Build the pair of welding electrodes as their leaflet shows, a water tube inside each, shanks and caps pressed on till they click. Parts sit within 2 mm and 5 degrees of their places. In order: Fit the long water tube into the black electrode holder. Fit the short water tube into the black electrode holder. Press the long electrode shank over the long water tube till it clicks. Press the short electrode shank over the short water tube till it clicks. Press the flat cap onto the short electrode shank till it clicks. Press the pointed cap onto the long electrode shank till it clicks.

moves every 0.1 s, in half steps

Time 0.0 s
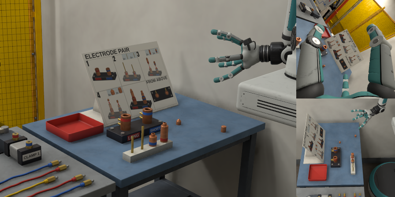C519 R560604680406513531531501595158t500410647i585472647m553573647r447573647l415472647e617496637

R501498497
R499500496499498498500t500504500i496501500m498497500r502497500l504501500
R496502495499494496500t500507500i493502500m496494500r504494500l507502500
R492504490496488495500t500510500i491503500m494492500r506492500l509503500
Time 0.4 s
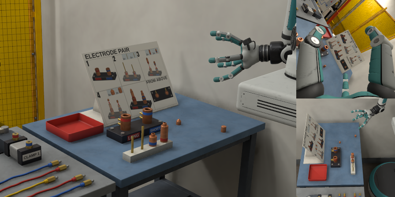C519 R559604680405515528528502596153t500416647i580474647m550568647r450568647l420474647e617496637

R486506484495480491500t500510500i491503500m494492500r506492500l509503500
R477508476493472485500t500509500i490503500m494492500r506492500l510503500
R472512472492464477500t500506500i490504500m494491500r506491500l510504500
R466516467493458473500t500505500i490504500m494491500r506491500l510504500
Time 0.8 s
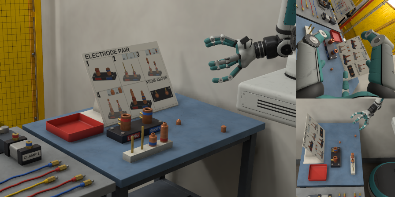C519 R554607674404529504506505600128t500427647i568478647m542558647r458558647l432478647e614494635

R463518464496456468500t500505500i490504500m494491500r506491500l510504500
R458520461499456465500t500506500i490503500m494491500r507491500l510503500
R455520460503458463500t500507500i489503500m493491500r507491500l511503500
R453518461507458464500t500508500i489503500m493491500r507491500l511503500
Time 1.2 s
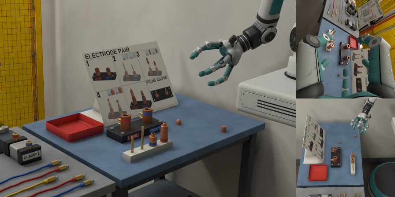C519 R544613665419553475475507597106t500434647i556482647m535547647r466547647l444482647e606492630

R451520461511458463500t500509500i489503500m493491500r507491500l511503500
R449522462515460463500t500509500i495502500m497496500r503496500l505502500
R449522460520462466500t500509500i495502500m497496500r503496500l505502500
R449522460525464468500t500509500
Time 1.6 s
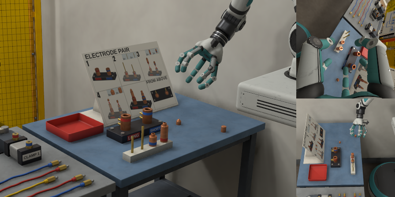C519 R534619656446575463449506586087t500445647i548485647m530541647r471541647l452485647e596490624

R447522461530464469500t500505500
R444524460533464472500t500505500
R442526460535464478500t500503499i495502499m496495499r503495499l505502499
R442526460539464483500t500507498i489503497m493491497r507491497l511503497
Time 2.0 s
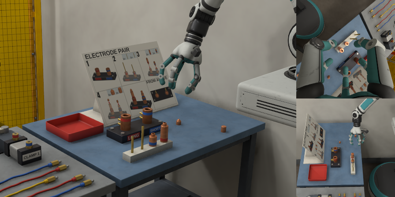C519 R521625648472592473428498569078t500452647i544486647m527537647r473537647l456486647e586490617

R443528462540464489500t500501500i500499500m500500499r500500499l500499500
R441530461542466492500i504499501m503503501r498503501l496499501
R437532462542466499500
R437532464537464504500
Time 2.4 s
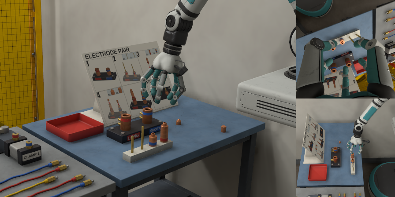C519 R507632640480598497412484544079t500452647i545486647m528538647r472538647l455486647e576491610

R442530467534466508500r499501500
R451526474529470511500m500501500
R461520479521476512500
R474514485514482510500
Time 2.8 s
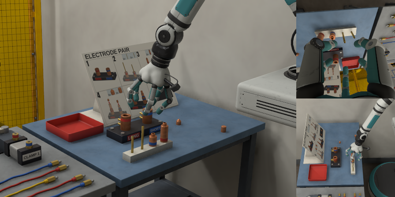C519 R496638635473596511407471521080t500452647i546486647m528539647r472539647l454486647e568494606

R484508491509488508500
R494504494
hold
hold
hold
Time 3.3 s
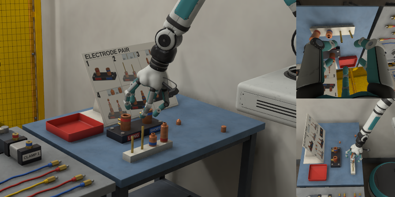C519 R495639634470595512407468516080t500452647i546486647m528539647r472539647l454486647e566495605

hold
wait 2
R505496503
hold
hold
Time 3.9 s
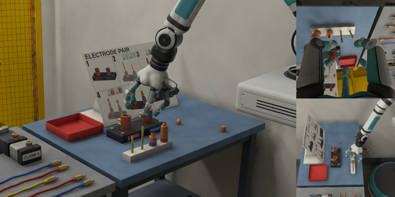C519 R495639635470595512407468516080t500452647i546486647m528539647r472539647l454486647e567495605

R504498501
hold
Rt500501500i499500500m499499500l501500500
R503504501499498498500t500504500i496501500m497496500r502497500l504501500
R503512501498498494500t500508500i492502500m495494500r504494500l508502500
R503520501495500485500t500510500i490503500m494492500r506491500l510503500
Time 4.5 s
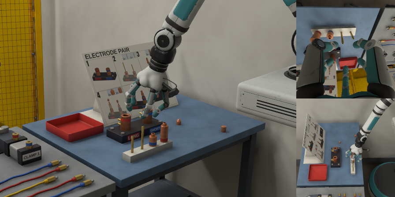C519 R495641635473596511405472516070t500458647i541487647m525535647r474535647l459487647e566496606

R503528501490500478500t500511500i489503500m494491500r507490500l511503500
R503536501489500472500t500511500i489504500m493490500r507490500l511504500
R503538503487500468500t500505498i493502498m496494498r504495498l507502498
R501540502489500474500t500514495i481506492m488484492r512485493l519506492
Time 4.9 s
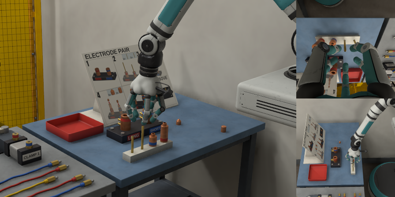C519 R495649635494600502402494518046t500469646i529491646m518525646r482525646l471491646e557504609

R503546501492500484500t500502500i498501500m499498500r501499500l502501500
R504542501497500491500t500503500i495502499m497496499r503496499l505502499
R504532501t500510496i485505493m491487493r509487493l515505493
R504518499t500498501i504499502m502503502r498503502l496499502
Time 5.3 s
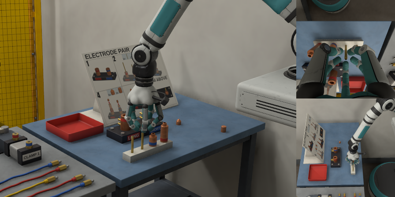C519 R496658635501600500402501518022t500479643i516495641m510514641r490515641l484495641e550511612

R504506499
hold
Ri506498502r497504502l494498502
hold
Rm501501500
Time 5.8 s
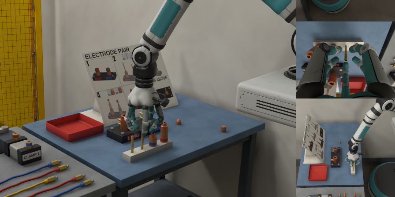C519 R496658635500600500402500518042t500471646i528491647m517523647r483524647l472491647e550512612

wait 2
Rt500501500i498500500m499498500r501498500l502500500
Rt500505500i495502500m497495500r503495500l505501500
Rt500508500i491503500m495493500r505493500l509503500
Rt500510500i489503500m493491500r506491500l511504500
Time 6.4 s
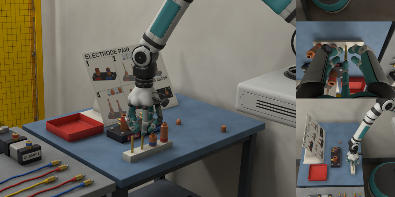C519 R496658635500600500402500518030t500477646i522493647m514519647r486519647l478493647e550512612

Rt500511500i489503500m493491500r507490500l511504500
Rt500507500i493502499m496495499r504495499l507502499
Rt500508496i488504493m493490493r508490493l512504493
Rt500501500i498501500m499498500r502498500l502501500
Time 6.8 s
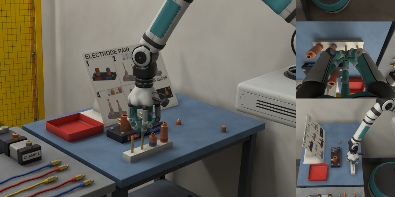C519 R496658635500600500402500518008t500487645i511496644m507509644r494509644l489497644e550512612

Rt500503501i498501501m499498501r501498501l502501501
Rt500501502i504499502m503504503r497504502l496498502
Rt500506497i490503495m494492495r506492495l510503495
Rt500516489i477507484m486481484r514480484l523507484
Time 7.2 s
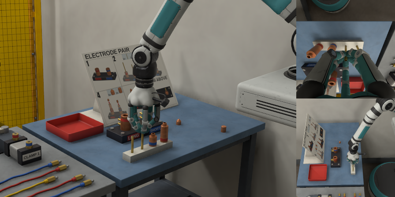C519 R496658635500600500402500518008t500488646i512496646m508510646r493510646l488496646e550512612

R503496501t500501500i499500500m499499500r500499500l501500500
R503486501t500505497i494502496m496495496r503495496l505502496
R503472501t500512494i485505490m491489491r509488491l514505491
R500450506t500515491i481506487m489485487r512485487l518506487
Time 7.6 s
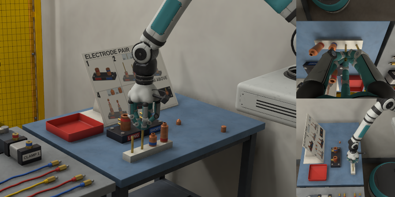C519 R496656635500600500402500518003t500491645i509497645m506508644r494508645l491497644e551510612

R494436519t500513492i483506488r511486488l517505488
R482442548i484505489m490486489r510486488l515505489
R473454572t500511493i485504490m491488490r509487490l514504491
R467464585i486504490r509488490l513504491
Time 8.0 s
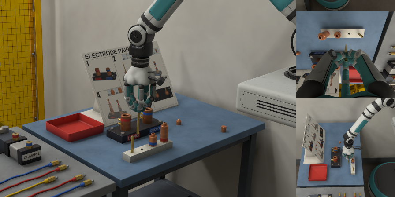C519 R492644645500600500402500518002t500491645i509497644m506508644r495508644l491497644e555507614

R466466587t500510494i486504491m491489491l513504492
R468466587r508489491l512504492
R469466584i487504491m492489492
R472470579
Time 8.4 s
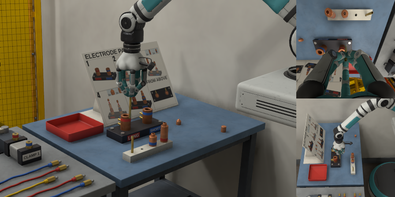C519 R484637664501600500402501518003t500491645i509497644m506508644r495508644l491497644e554512622

R474474568
R484480547
R492486528t500509494i488503492m492490492r508490492l511503493
R497492511
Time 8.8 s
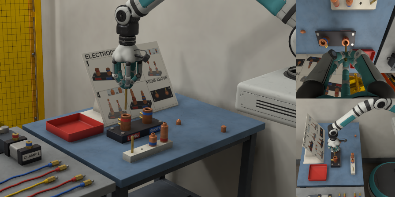C519 R480633675500600500402501518003t500491645i509497644m506508645r495508644l491497644e553517626

hold
Rt500510494i487503491r508489491l512504492
Ri486504491m491489491r509488491
R504498501t500511493i486504490m491488490r509488490l513504491
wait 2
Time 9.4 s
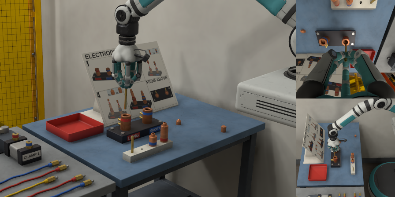C519 R480633675500600500402500518003t500491645i509497644m506508644r495508644l491497644e553517626

R502500499i485504490l514504491
R504510499
R506524500t500512493r510487490
R506536500
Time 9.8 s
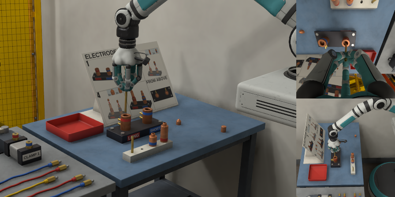C519 R480636675500600500402500518002t500491645i509497644m506507644r495508644l491497644e552519627

R504542501
R504538499
R502532499
R502526499t500511493i486504491m492489491r509488490l512504491
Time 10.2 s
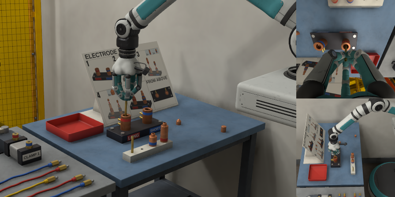C519 R480645675501600500402501518002t500491645i509497644m506507644r495508644l491497644e550523628

R503524501
R504522501t500510493i487503492m492490492r509489491l512504492
R503518501
R502508499
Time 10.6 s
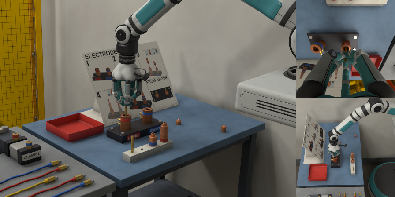C519 R480649675500600500402500518003t500491645i509497644m506508644r495508644l491497644e548526629

Rt500512493i485504490m491488490r510487489l514504491
R504500499t500513492i483505489m489486489r511486488l515505490
Rt500514491i482505487m489486488r511485487l516505489
Rt500510494i487504491m492489492r508489491l512504492
Rt500504498i495501497m497496497r503496497l504501497
R503498501t500499500i501500500m500501500r500501500l499500500
R504496501m500501500
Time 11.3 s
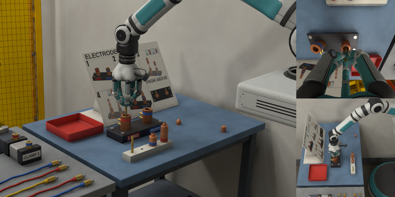C519 R480649675500600500402500518004t500490645i510497645m506508645r494509645l490497644e548526629

R504496499t500499500i501500500m500501500r500501500
R502486499m501500500l499500500
R504472499501500502500t500497499i503499499m502502499r498502499l497499499
R506450494505500509500t500496499m502503499r498503499
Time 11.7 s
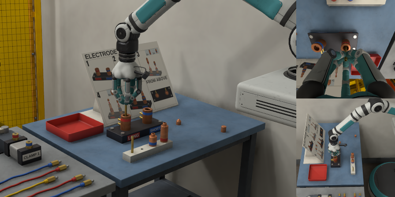C519 R480648675500600500402500518007t500489646i511497645m507509645r494510645l489497645e549524629

R508436480509500516500i503499500l498499500
R511444452514500523500t500497501i503499502m501502502r498502502l497499502
R518468427516500528500t500497501i503499502m501502502r498502502l497499502
R520502413514500529500t500497502m501502502l497499502
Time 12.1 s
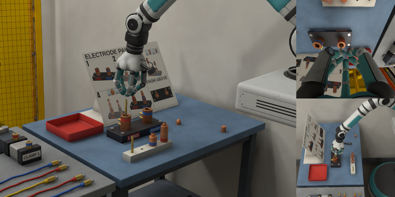C519 R481636665484598510403482517016t500484645i515495645m509513646r491513646l486496645e558508619

R519528411510500524500i502499501r499501501
R518540414503500514500r499501501
R516542415497500505500
R516542415491498492500m501501500
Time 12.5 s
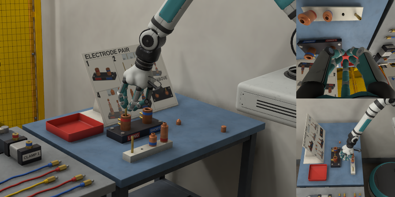C519 R484644646472595514406470516019t500482647i517495646m510514646r490514647l484495646e558503611

R516542415485498482500
R514544422485500473500
R511548431486500471500l499499500
R507552458489500472500
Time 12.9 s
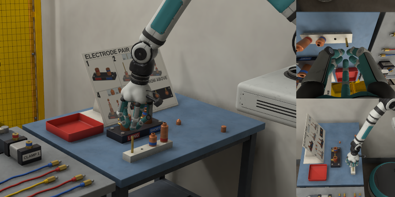C519 R487653631487599505403486518020t500482647i517495646m511514646r490514647l484495646e550509607

R504552486490500478500
R504542499
R504528501499500496500
R503512501500500500500
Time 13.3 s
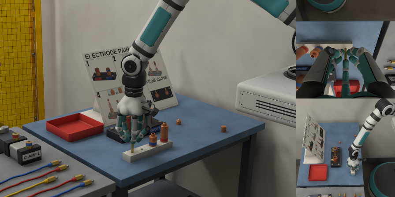C519 R488664627501600500402500518020t500482647i517495646m511515646r490514647l483494646e544518609

hold
hold
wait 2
Rt500504500i497501500m498498500r502497500l502501500
R504498499t500505500i496501500m497497500r503496500l504501500
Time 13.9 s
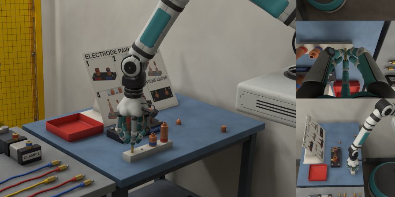C519 R487665627500600500402500518017t500484647i516495647m510514646r491513647l484494646e543518609

Rt500505500i496501500m497497500r503496500
Rt500504500i495501500m497496500r502496500l504502500
Rt500501500i499500500m500499500r501499500l501501500
Rt500506497i492503496m495493496r505493495l508503496
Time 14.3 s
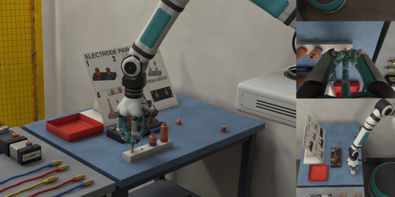C519 R488665627500600500402500518009t500488647i512496647m508511647r493510647l487496646e543518609

R503490501t500501500i498501500m499499500r501499500l501500500
R503480501t500502499i497501499m499498499r502497499l502501499
R504462505t500506497i493502496m497495496r505492495l507502496
R504442513t500510494i487504492m493489492r508488491l513504492
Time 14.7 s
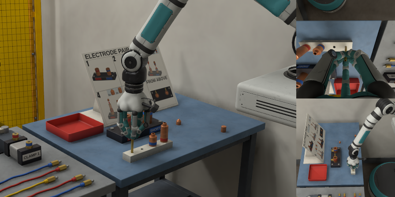C519 R488659628500600500402500518004t500490646i509497646m506508645r494508646l490497645e545515608

R510438535t500508496i490504494m494492495r507490493l510503494
R516454568t500505497i493503496m496495497r505493495l505502497
R518470591t500504498i495502497m497497498r504495497l503501498
R518476599m498497498
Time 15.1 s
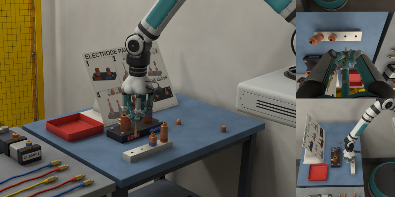C519 R490650641500600500402500518004t500490646i509497646m506508645r494508646l490497645e551511613

R520478597i495501497r504495497
R522478596i496501497m498497498l503501498
R520476597t500504498r504496497l503501499
R520476599l502501499
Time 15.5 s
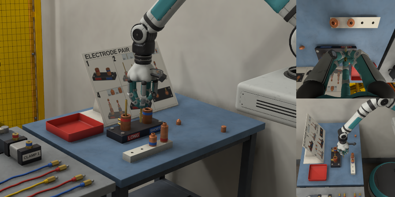C519 R494646662500600499402500518004t500490646i510497645m506508645r494508646l490497645e556512623

R520476597
R520476597
R518478593i496501498m498498498r503496497
R518480585
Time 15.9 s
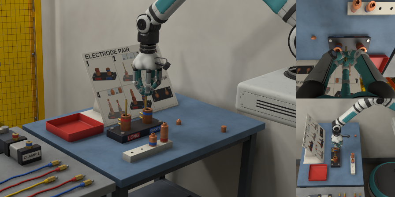C519 R498641685500600499402500518004t500490646i510497645m506508645r494508646l490497645e559515632

R516484566
R511488545r503495497
R508492523m498497498l503501498
Rt500504497r504495496
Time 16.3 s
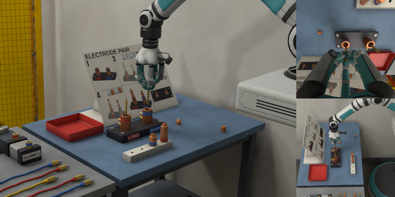C519 R500639694500600500402500518004t500490646i510497645m506508645r494508646l490497645e560517636

R503496501
Ri495502497m498496498l504501498
Rt500506497i493503496m496495497r505493495l505502497
Rt500508496i491503495m495493495r506492494l507502496
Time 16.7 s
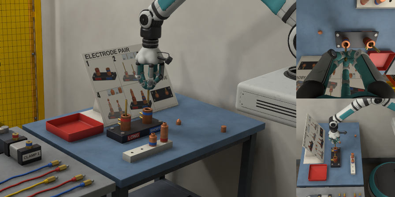C519 R500639694500600500402500518004t500490646i510497645m506508645r495508646l490497645e560517636

Rm494493495r507491494l508502496
Rm495493495
Rr506492494l507502496
Rt500506496i493502496m496494496r506493495l506502496
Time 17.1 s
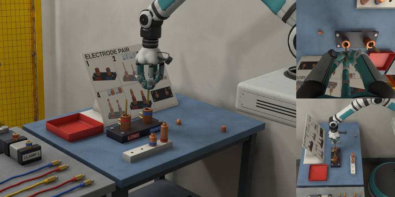C519 R500639694500600500402500518003t500490646i509497645m506508645r495508646l491497645e560517636

Rm496495496r505493495
R502498499t500506497i494502497m497495497r505494496l505501497
hold
Ri493502496m496495497r505493495l506502497
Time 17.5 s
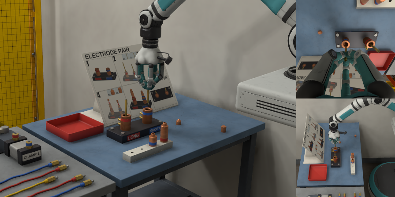C519 R500639694500600500402500518004t500490646i510497646m506508645r495508646l491497645e560517636

R502498499l505502497
Ri494502497m496496497r504494496
R502500499t501505497i495502497m497496497r504495496l503501498
R503510501i496501497m497497498r503495497
